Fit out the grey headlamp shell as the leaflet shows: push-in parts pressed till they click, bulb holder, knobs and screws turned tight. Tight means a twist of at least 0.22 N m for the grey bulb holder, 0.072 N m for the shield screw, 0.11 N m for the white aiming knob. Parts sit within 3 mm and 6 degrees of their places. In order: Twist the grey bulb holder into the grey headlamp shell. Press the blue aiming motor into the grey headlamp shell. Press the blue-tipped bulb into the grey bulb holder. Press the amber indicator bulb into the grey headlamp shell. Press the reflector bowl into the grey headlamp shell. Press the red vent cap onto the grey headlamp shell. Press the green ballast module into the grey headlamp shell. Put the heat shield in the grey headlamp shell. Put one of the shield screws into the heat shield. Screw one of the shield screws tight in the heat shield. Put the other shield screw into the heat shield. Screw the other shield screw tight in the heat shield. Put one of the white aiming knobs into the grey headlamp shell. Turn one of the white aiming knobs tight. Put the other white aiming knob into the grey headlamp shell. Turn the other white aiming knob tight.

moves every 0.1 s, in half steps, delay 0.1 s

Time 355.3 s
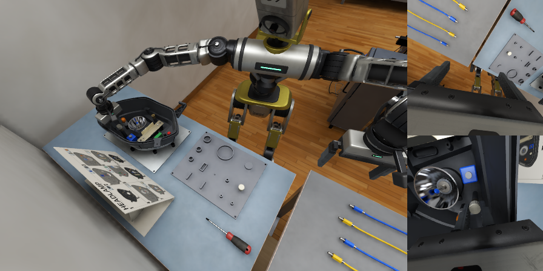C555 R383689395500600500426500432023e438625441 L587624300500600500405500533110e647586338

R499500498500618500500
R499500498501618502500
R499500498501618502500
R499500498500616500500
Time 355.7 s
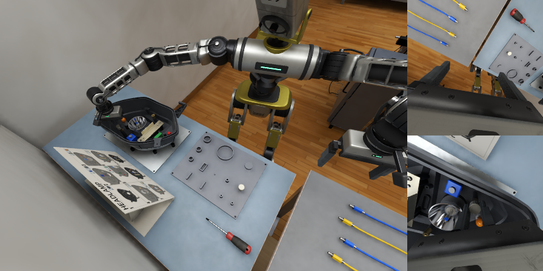C555 R383689395500600500401500516023e438625441 L587624300500600500405500533110e647586338

R499500498501616502500
R499500498501618502500
R499500498500618500500
R497500499501618502500
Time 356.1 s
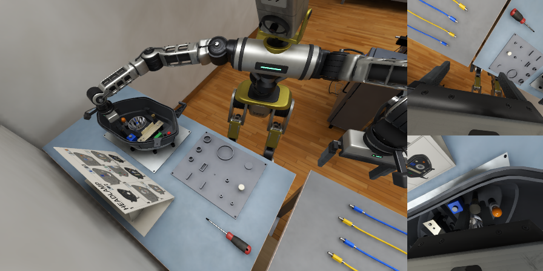C555 R383689395500600500450501587023e438625441 L587624300500600500405500533110e647586338

R497500499503618501500e501494497
R497500499502616499500
R497500499503616501500
R498500501503618501500
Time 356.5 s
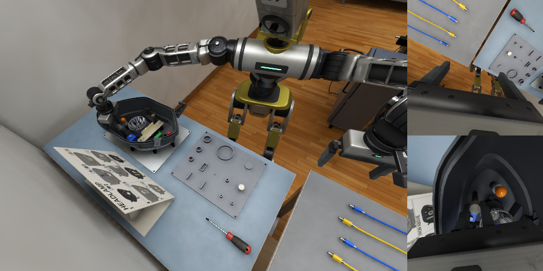C555 R383689395500600499536500593023e438625441 L587624300500600500405500533110e647586338

R498500501501618502500
R498500501503618501500
R498500501502618499500
R498500501500616500500
